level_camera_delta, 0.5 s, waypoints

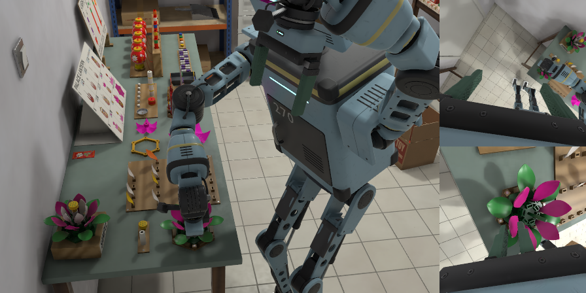R -80 1008 971, -5 92 39, -12 -39 91, 19. L 97 396 705, -18 98 -11, -52 0 85, 110. Base. Camera 1084, 0 59 81, 100 0 0

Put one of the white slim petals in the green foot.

R461452538487553502500 L500500500500500501500 B500500500
